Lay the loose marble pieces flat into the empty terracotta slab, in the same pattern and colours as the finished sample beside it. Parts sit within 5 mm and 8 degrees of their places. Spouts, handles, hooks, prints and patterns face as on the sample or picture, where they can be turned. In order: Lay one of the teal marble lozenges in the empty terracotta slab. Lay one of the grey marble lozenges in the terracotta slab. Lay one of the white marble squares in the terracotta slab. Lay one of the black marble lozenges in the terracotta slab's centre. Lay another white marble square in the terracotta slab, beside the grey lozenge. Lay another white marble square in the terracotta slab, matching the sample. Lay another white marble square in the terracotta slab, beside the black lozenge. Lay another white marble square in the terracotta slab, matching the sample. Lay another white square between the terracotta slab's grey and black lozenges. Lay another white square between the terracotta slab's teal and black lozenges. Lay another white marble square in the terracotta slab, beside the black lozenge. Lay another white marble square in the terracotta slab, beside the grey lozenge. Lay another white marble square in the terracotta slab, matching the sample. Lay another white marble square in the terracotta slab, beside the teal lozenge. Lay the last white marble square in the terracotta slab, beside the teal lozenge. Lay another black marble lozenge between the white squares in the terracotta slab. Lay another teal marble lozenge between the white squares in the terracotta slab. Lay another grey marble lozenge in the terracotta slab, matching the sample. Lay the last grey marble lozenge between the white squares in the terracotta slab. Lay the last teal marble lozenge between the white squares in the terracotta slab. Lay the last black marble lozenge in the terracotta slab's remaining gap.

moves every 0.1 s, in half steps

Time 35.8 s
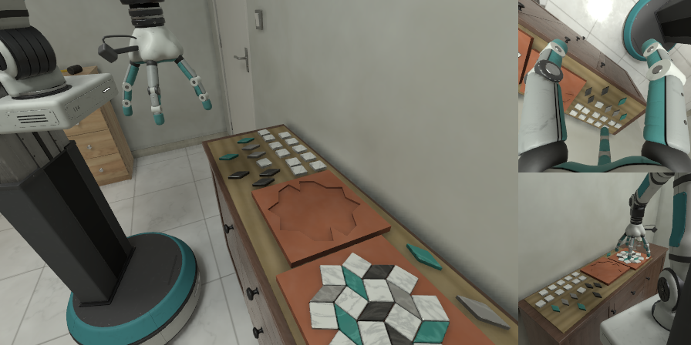C534 R446543387500600500496500600158t500410647i585472647m553573647r447573647l415472647e363433421

R498498499
B501498500
B504493500
B508487500
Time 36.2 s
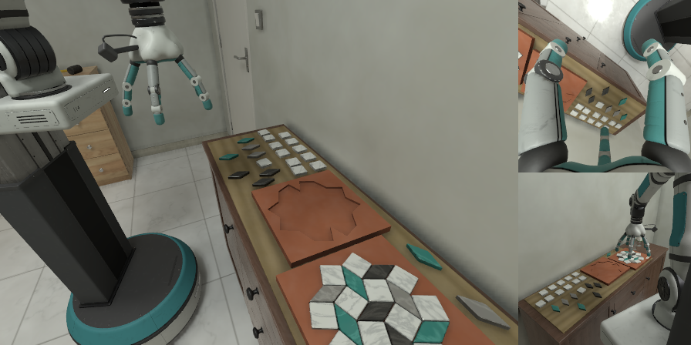C534 R447543386500600500496500600158t500410647i585472647m553573647r447573647l415472647e364433420

B511480500
B515474500
B518468500
B521463500
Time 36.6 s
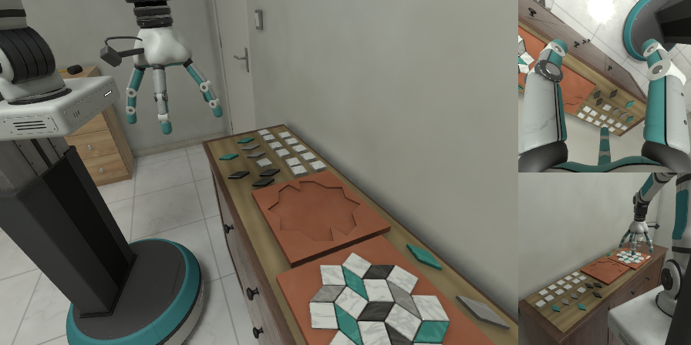C534 R455543373500600500496500600158t500410647i585472647m553573647r447573647l415472647e371433409

B524458500
B527453500
B529449500
B531446500
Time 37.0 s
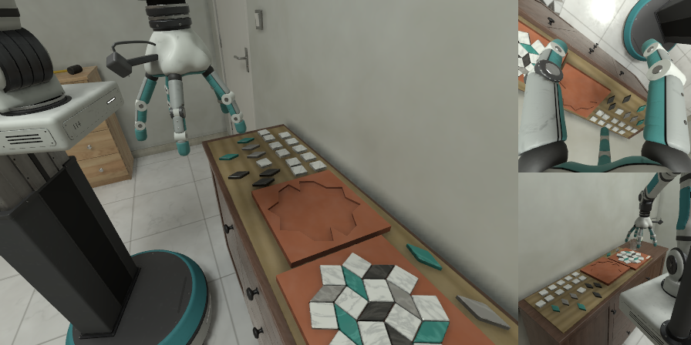C534 R468543352500600500496500600158t500410647i585472647m553573647r447573647l415472647e384433389

B533444500
B534442500
B534440500
B534439500
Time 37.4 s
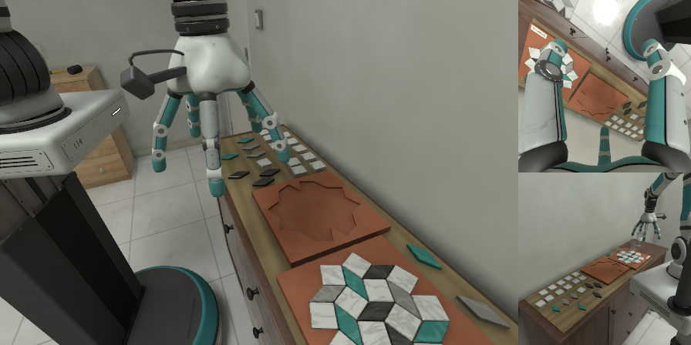C534 R485543327500600500496500600158t500410647i585472647m553573647r447573647l415472647e400433364

B534440500
B534441500
B533442500
B532444500
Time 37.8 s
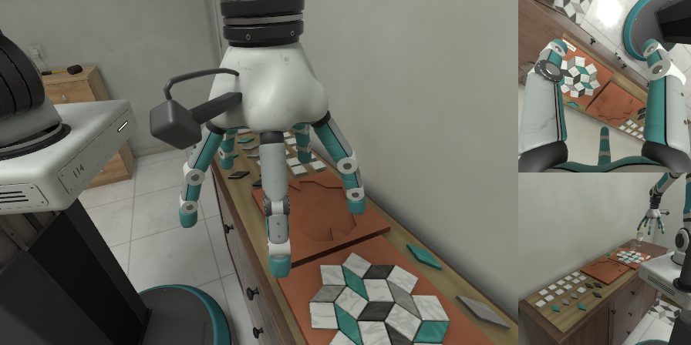C534 R501543301500600500496500600158t500410647i585472647m553573647r447573647l415472647e416433338

B530447500
B528451500
B526455500
B523460500
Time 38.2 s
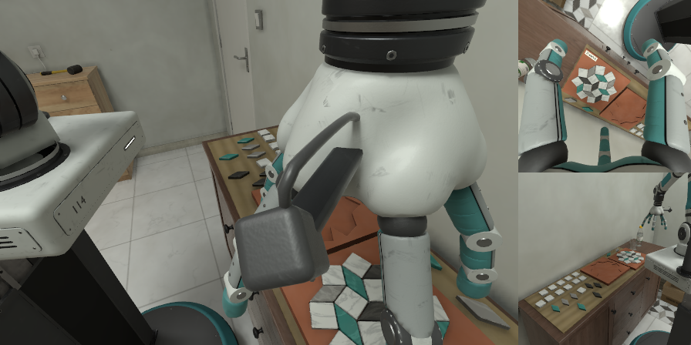C534 R514543279500600500496500600158t500410647i585472647m553573647r447573647l415472647e430433316

B520465500
B517471500
B514477500
B510483500
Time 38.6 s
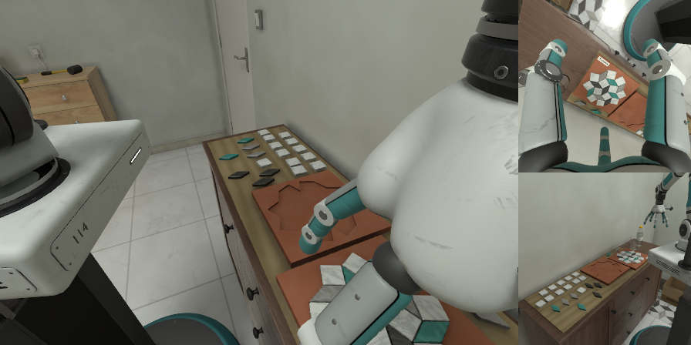C534 R522543268500600500496500600158t500410647i585472647m553573647r447573647l415472647e438433303

B506489500
B502495500
hold
hold
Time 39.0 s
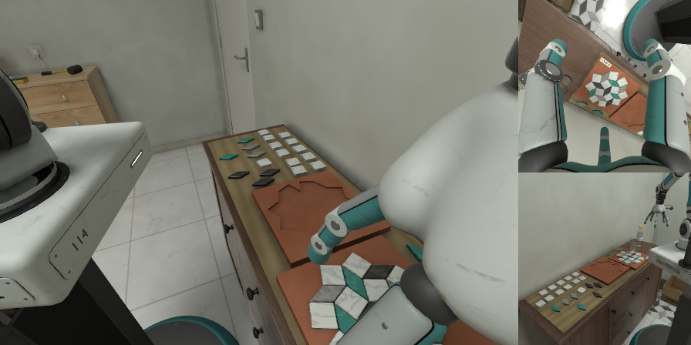C534 R523543266500600500496500600158t500410647i585472647m553573647r447573647l415472647e440433300

hold
hold
hold
hold
hold
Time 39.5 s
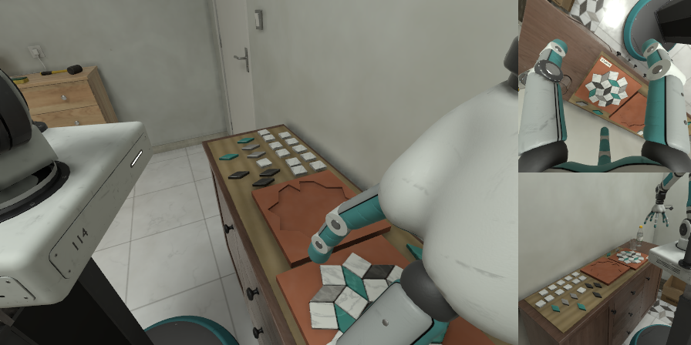C534 R523543266500600500496500600158t500410647i585472647m553573647r447573647l415472647e440433300

hold
Ri504499498l496499498
Ri512496494l488496494
Ri513496493l487496493
Ri517495490l483495490
